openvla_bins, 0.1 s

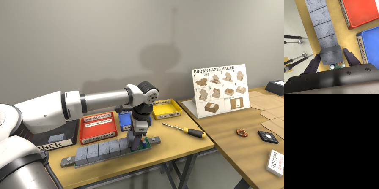R -39 188 526, -25 87 43, -19 -48 86, 73. Base. Camera 1338, 0 -86 -51

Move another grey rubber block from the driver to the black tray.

128 128 128 128 128 128 109 128 128 128
